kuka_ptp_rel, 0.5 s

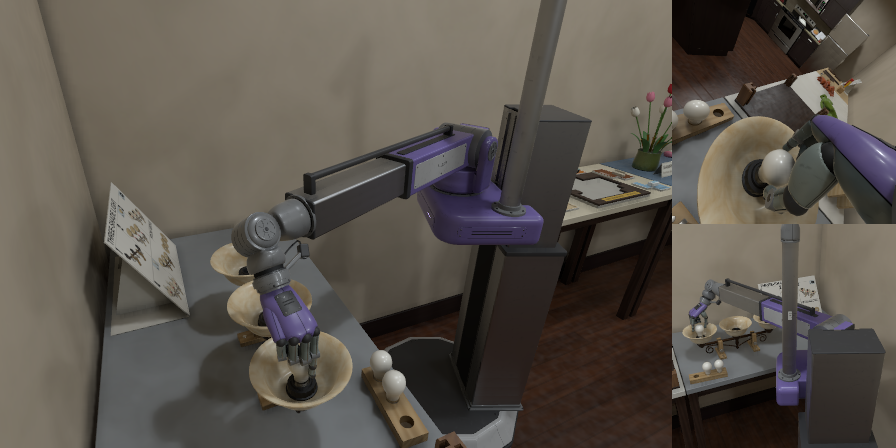R joints -47 90 277 36 -83 -82, 491 637 195, 1 0 -100, -59 81 0, 31, tips 15 13 122, 15 82 123, 6 36 86, -9 31 78, -18 32 70. Torso joints 703. Base. Camera 447 1177 726, -2 -90 -44, -100 2 1

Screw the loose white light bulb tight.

PTP_REL {A1 -0.05, A2 0.00, A3 -2.2, A4 -0.20, A5 0.55, A6 0.51}
GRIP(23.1)
SET_thumb({thumb_x 0.2, thumb_y 7.6, thumb_z 0.0})
SET_index({index_x 0.3, index_y -6.0, index_z -0.1})
